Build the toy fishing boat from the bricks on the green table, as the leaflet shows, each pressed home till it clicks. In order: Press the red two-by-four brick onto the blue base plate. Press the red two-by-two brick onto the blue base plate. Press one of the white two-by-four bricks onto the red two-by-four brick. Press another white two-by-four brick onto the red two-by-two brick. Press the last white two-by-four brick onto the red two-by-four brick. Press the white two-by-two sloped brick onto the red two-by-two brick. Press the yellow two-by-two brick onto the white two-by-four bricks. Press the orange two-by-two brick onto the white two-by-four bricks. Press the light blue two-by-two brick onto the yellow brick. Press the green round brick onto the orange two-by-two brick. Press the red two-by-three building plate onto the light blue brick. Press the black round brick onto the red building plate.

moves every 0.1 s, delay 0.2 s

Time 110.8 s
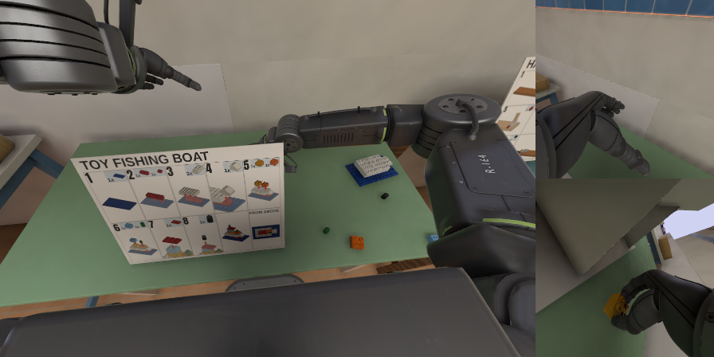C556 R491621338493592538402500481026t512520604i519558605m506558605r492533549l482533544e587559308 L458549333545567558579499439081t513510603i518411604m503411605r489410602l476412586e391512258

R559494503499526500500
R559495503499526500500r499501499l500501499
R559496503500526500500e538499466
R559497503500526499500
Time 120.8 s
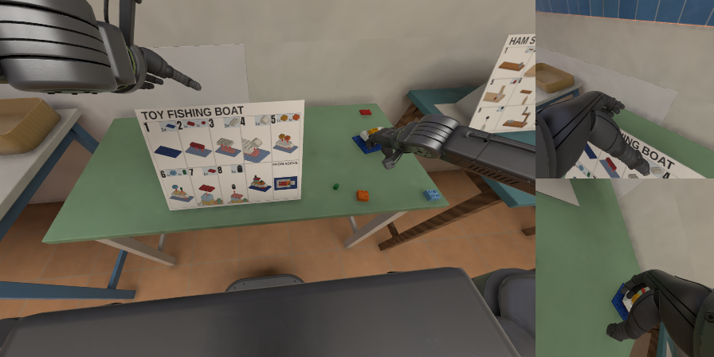C556 R586612343535592514461501592052t513507604i520571605m505571605r492533556l482532550e626558259 L458548333545567558579499439081t513510603i518411604m503411605r489410602l476412586e391512258

R492504477500476501500
R492504476500476500500
R492505476500476501500
R493506477500476501500
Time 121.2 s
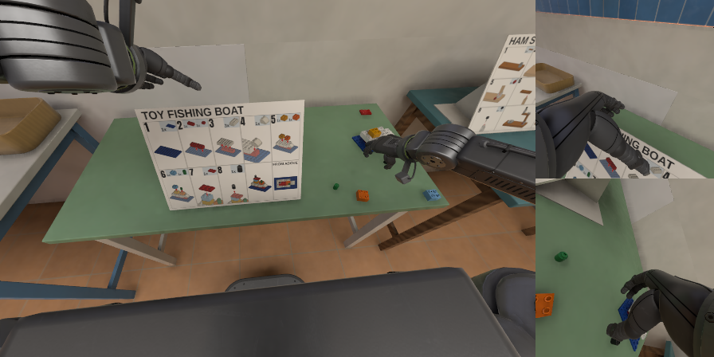C556 R584613337531593522440501580052t513507604i520571605m505571605r492533556l482532550e628557251 L458548333545567558579499439081t513510603i518411604m503411605r489410602l476412586e391512258

R493506477500476501500
R493507478500476500500
R493508478500477500500
R493510479500477501500
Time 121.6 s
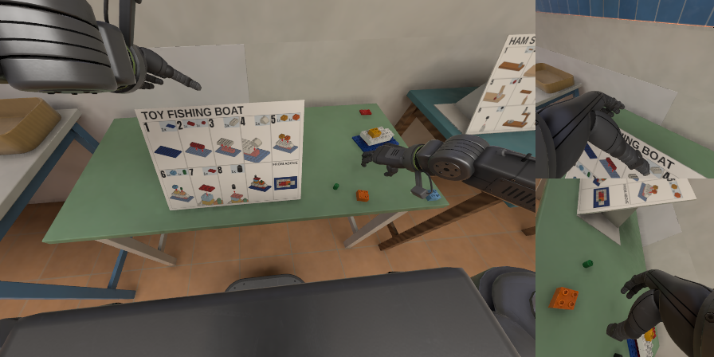C556 R582615330523593529421501562052t513507604i520571605m505571605r492533556l482532550e629555244 L458548333545567558579499439081t513510603i518411604m503411605r489410602l476412586e391512258

R494512480500476501500
R495514482500476501500
R495515483500476500500
R496515487500480500500
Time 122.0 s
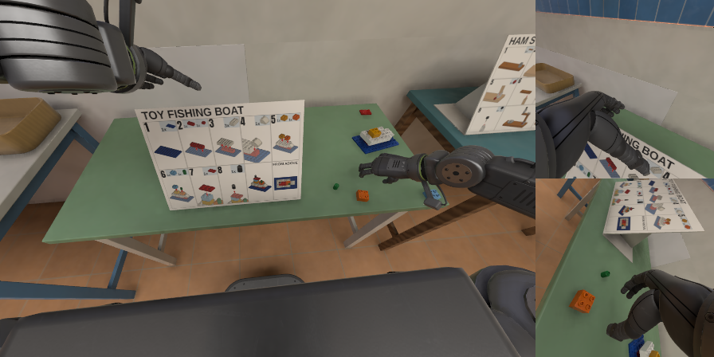C556 R579618324515593534408500540052t513507604i520571605m505571605r492533556l482532550e629554240 L458548333545567558579499439081t513510603i518411604m503411605r489410602l476412586e391512258

R497513491500484500500
R498509495500489501500
R499505497
hold
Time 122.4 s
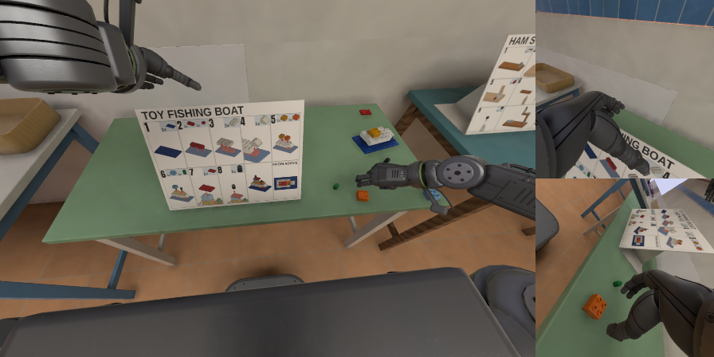C556 R578622320507593536402500520052t513507604i520571605m505571605r492533556l482532550e629554240 L458548333545567558579499439081t513510603i518411604m503411605r489410602l476412586e391512258

hold
hold
hold
R499507499500500499500t500503500i500497500m500497500
R498515498t500504500i500498500m500498500
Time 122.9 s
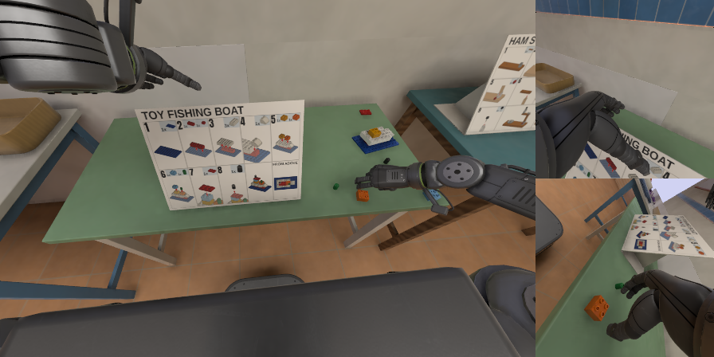C556 R578623320505593536401499516052t513507604i520571605m505571605r492533556l482532550e629555241 L458548333545567558579499439081t513510603i518411604m503411605r489410602l476412586e391512258

R498525498499500499500t501513499i500494500m500494499r500501498l501501498
R499530498t500502500i500499500m500499500r500501500l501500500
R499527498t500510499i499494500m500494499r500500499l500500499
R499519499t499496500i500500501m500500501r500500501l500500501
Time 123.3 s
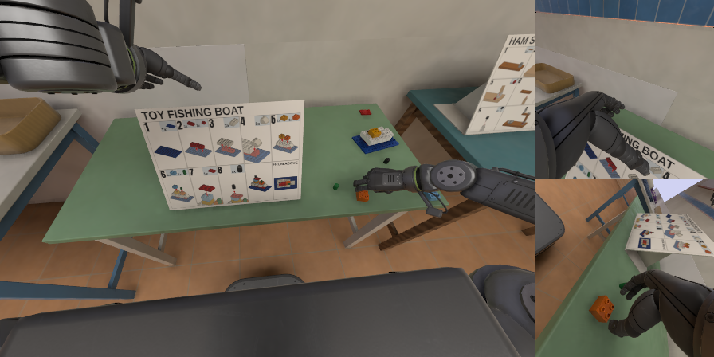C556 R577629319506593536401500516039t513515604i520567605m505567605r492534555l482533549e629555243 L458548333545567558579499439081t513510603i518411604m503411605r489410602l476412586e391512258

R500511499i500501500
Rt500494501
hold
hold
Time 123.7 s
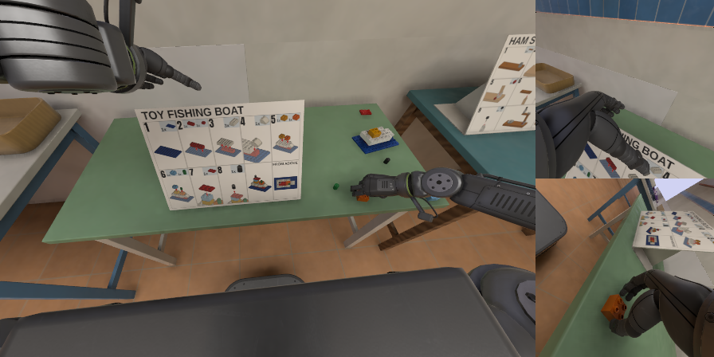C556 R577633319506593536401500516041t512513604i520567605m505567606r492534556l482533550e629556245 L458548333545567558579499439081t513510603i518411604m503411605r489410602l476412586e391512258

hold
R499502499501499500500t500506500i500495500m500495500
R499503499
R499503499t500506500i500495500m500494500
Rt500505500i500495500m500494500
Rt500505500i500495500m500494500
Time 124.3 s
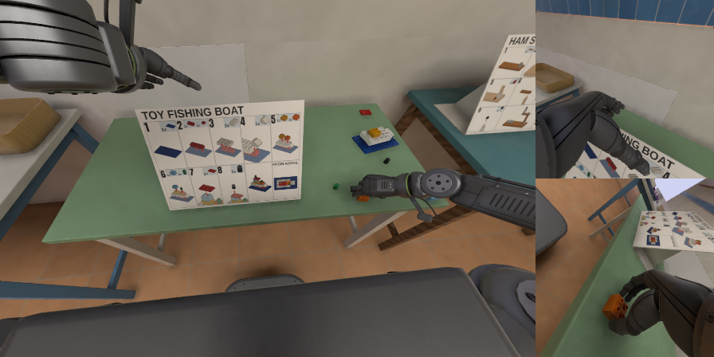C556 R577634319506593536401500515036t513515605i520564605m505563606r492534556l482533550e629556246 L458548333545567558579499439081t513510603i518411604m503411605r489410602l476412586e391512258

Rt500500499i500495500m501499499
Rt500507498i500498499m500496498
Rt501520495i499494498m500491497r500500498l500500498
Rt503530490i499488497m499487495
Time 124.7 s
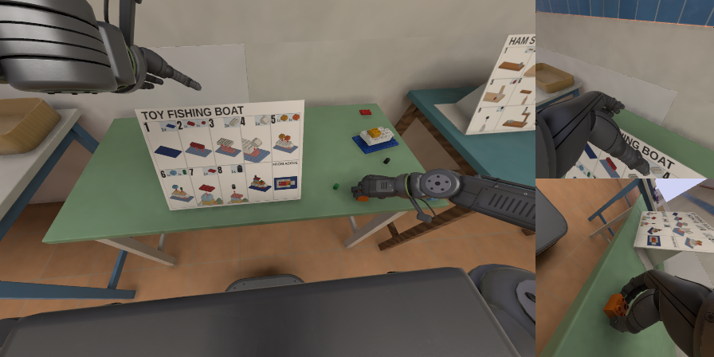C556 R577634319506593536401500515030t513517605i520559605m505559605r492534556l482533550e629556246 L458548333545567558579499439081t513510603i518411604m503411605r489410602l476412586e391512258

R500499500t503531488i498486496m499485494r500500497l501500498
R501487503500503500500i498485496m500484494l501500498
R504473508500507500500r500500498
R509461518500514500500t503529489r500500498l500500498
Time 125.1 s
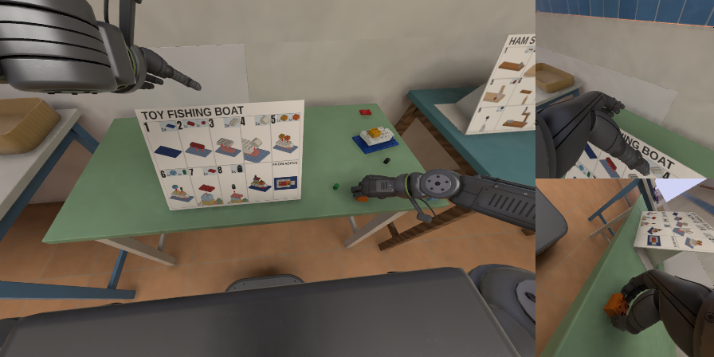C556 R577634319506593536401500515026t513521604i520559605m505559605r492534554l482533548e629556246 L458548333545567558579499439081t513510603i518411604m503411605r489410602l476412586e391512258

R514456528500519500500m499483493r500500498l500500498
R520458538500523500500
R524464546501524500500r500500498l500500498
R527471552501525500500
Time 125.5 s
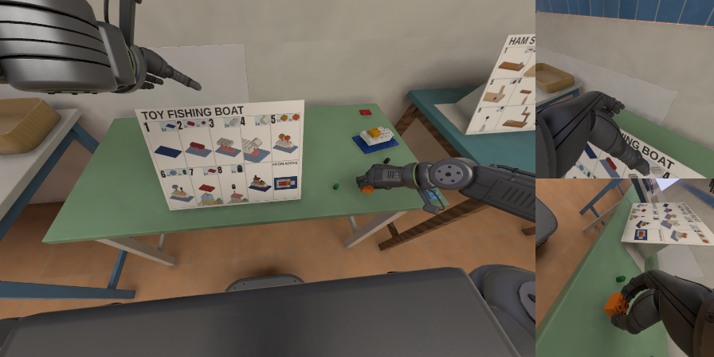C556 R579624324510593535404500526026t513521604i520559605m506559605r492534551l482533546e629555243 L458548333545567559579499439081t513510603i518411604m503411605r489410602l476412586e391512258

R528478555501526500500
R530484557501526499500r500501498l500501499
R530489558501526499500
R531493559501525499500
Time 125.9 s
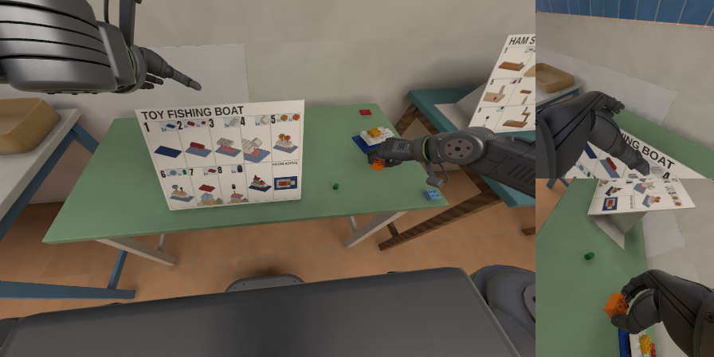C556 R588614339519593531414500551026t513521604i520559605m506559605r492534549l482533544e628556249 L458548333545567559579499439081t513510603i518411604m503411605r489410602l476412586e391512258

R531497559501525499500e489506544
R531501560501525500500e485506547
R531504560501526499500r499501499l500501499e482503547
R531507559501526499500e478505549
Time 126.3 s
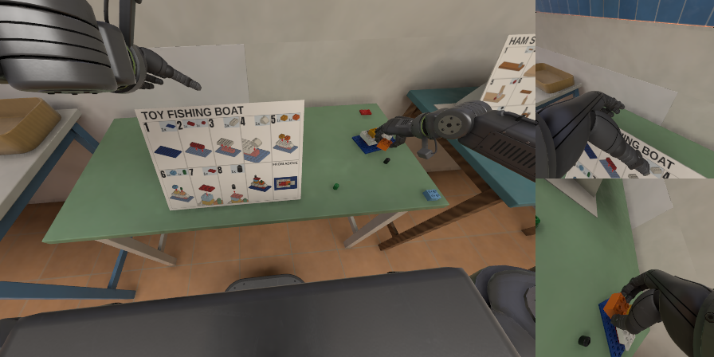C556 R597611357527593525431500572026t513521604i520559605m506559605r492535548l482534543e626559261 L458548333545567559579499439081t513510603i518411604m503411605r489410602l476412586e391512258

R531509557501525499500
R527510549501521499500
R521510539501517499500
R513508525501511498500
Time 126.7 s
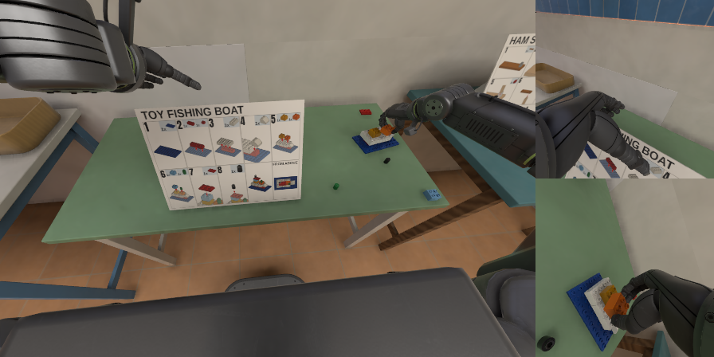C556 R609612378532593515456500590026t513521604i520559605m506559605r491535547l482535542e617560280 L458548333545567559579499439081t513510603i518411604m503411605r489410602l476412586e391511258

hold
hold
hold
hold
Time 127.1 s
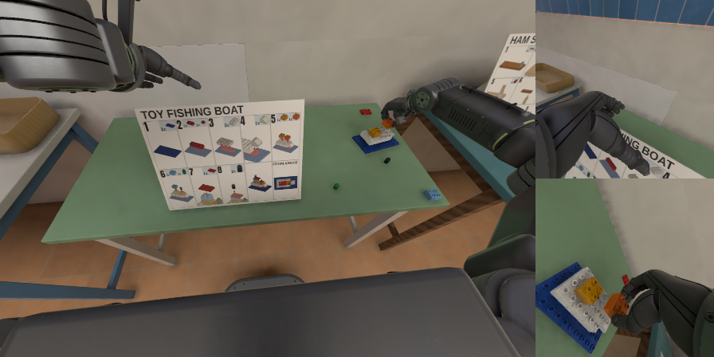C556 R613614385535593512467500594026t513521604i520559605m506559605r491535547l482535542e613561286 L458548333545567558579499439081t513510603i518411604m503411605r489410602l476412586e391511258

hold
R502511498501499501500
R505521498501498502500
R505523498
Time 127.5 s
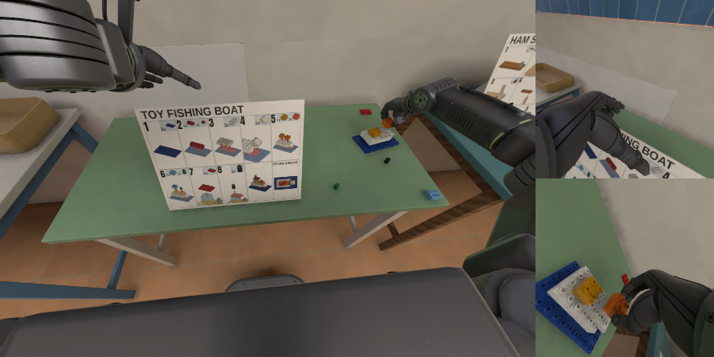C556 R613615386535593512467500595026t513521604i520559605m506559605r491535547l482535542e613562286 L458548333545567558579499439081t513510603i518411604m503411605r489410602l476412586e391511258

R503518499
R502511499
R502505500
R500502500
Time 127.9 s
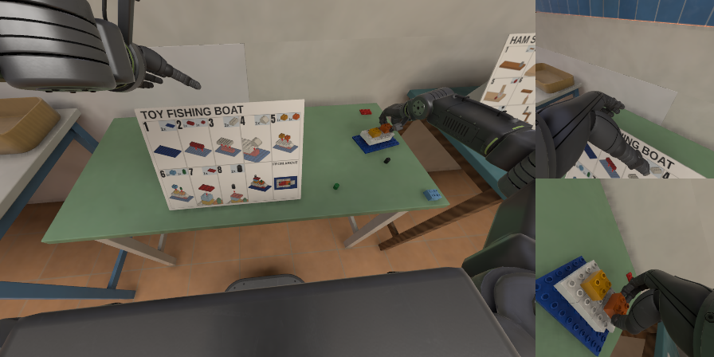C556 R614621386534593513466499594026t513521604i520559605m506559605r491535547l482535542e613564286 L458548333545567558579499439081t513510603i518411604m503411605r489410602l476412586e391511258

R498502500
R497502499
R497502498
R499502496
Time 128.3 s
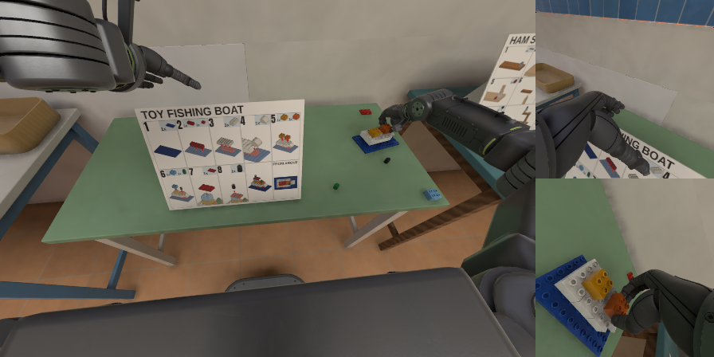C556 R614621386534593513466499594026t513521604i519559605m506559605r491535547l482535542e612564287 L458548333545567558579499439081t513510603i518411604m503411605r489410602l476412586e391511258

R501502496
R502502498
R503502500
R502503501
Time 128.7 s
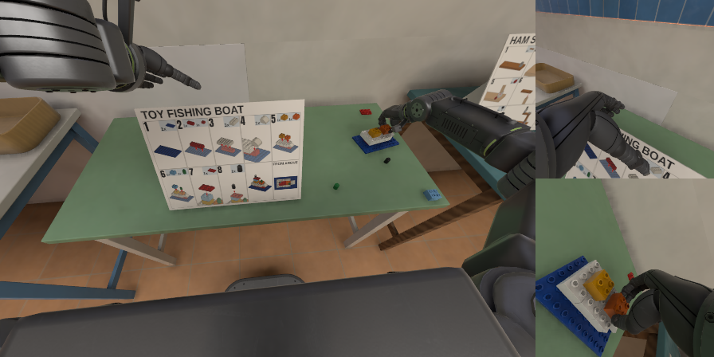C556 R614622385533593513466499594026t513521604i519559605m506559605r491535547l482535542e613564286 L458548333545567558579499439081t513510603i518411604m503411605r489410602l476412586e391511258

R500504500
R499507500
R499510500
R500511500
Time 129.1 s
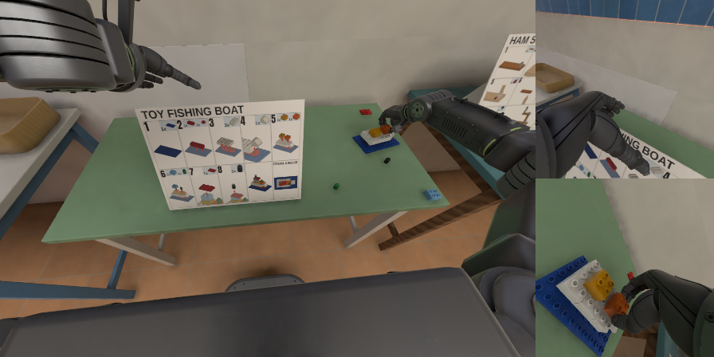C556 R615622386534593513466499594026t513521604i519559605m506559605r491535547l482535542e613565286 L458548333545567559579499439081t513510603i518411604m503411605r489410602l476412586e391512258

R500512500
R501510500t505530489r500501500
hold
R502509500
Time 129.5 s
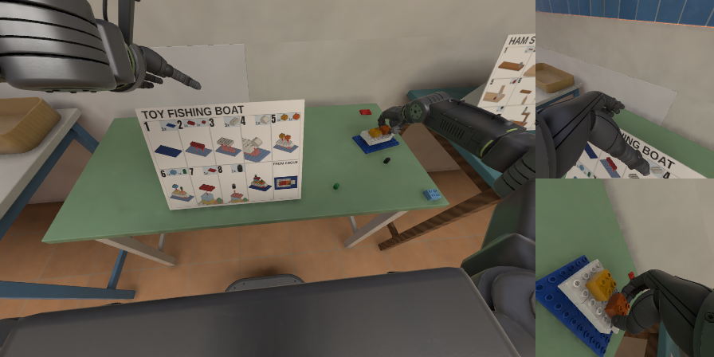C556 R615623386534593514466498594026t512520604i519558605m506558605r491535547l482535542e613565287 L458548333545567559579499439081t513510603i518411604m503411605r489410602l476412586e391512259

R503509500
R502506500t504530488m499485494
R501504499
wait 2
R500504500
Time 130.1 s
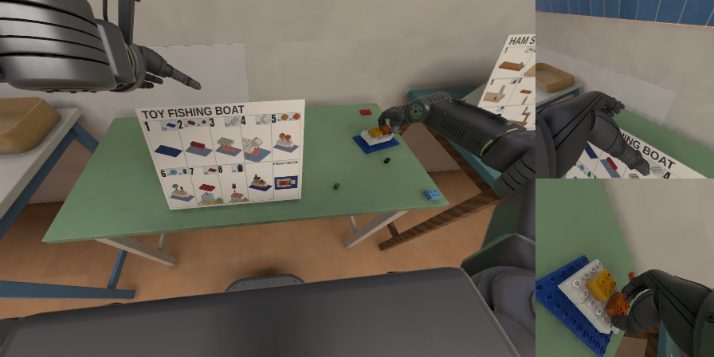C556 R615623386534593514466499594026t512520604i519558605m505558605r491536547l482535542e613565287 L458548333545567559579499439081t513510603i518411604m503411605r489410602l476412586e391512259

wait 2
R500501500t501516496i500493499m500492498
R500499500t500501500i500500501m500499500
R500498500t500499500i500501500m500501500
Rt500499500i500502500m500502500
R500498499t500499499i500502499
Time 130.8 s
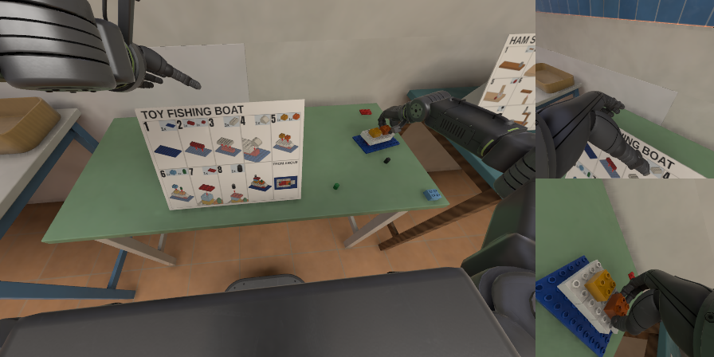C556 R614622386534593513466499594029t512518604i519560606m505559605r491536547l482535542e612565287 L458548333545567558579499439081t513510603i518411604m503411605r489410602l476412586e391511258

R500496498t500498500i500503500m500502500
R501486493500501500500t500492500i500508500m500508500r500498502l500499503
R504477486t500489500i500511500m500511500r500498503
R510475467500503500500t500492500i500507500m500508500r500499506l501498505
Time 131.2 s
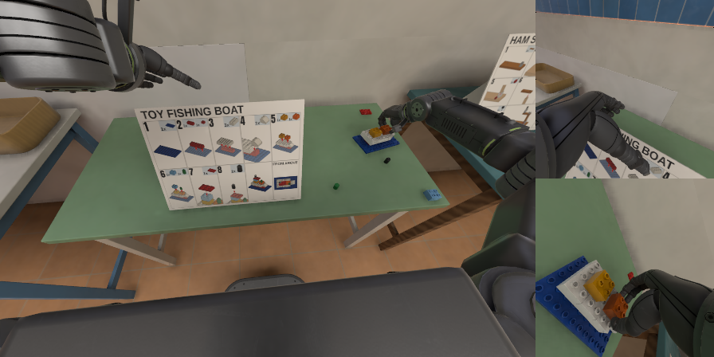C556 R614621385534593513466499594037t512515604i520564605m505564605r491536548l482535543e613564286 L458548333545567558579499439081t513510603i518411604m503411605r489410602l476412586e391511258

R516480449500505499500r500499504l500500503
R520488435500507499500r500500504l500500503
R522493428500508499500r500500502
R522497426500508499500r500500502
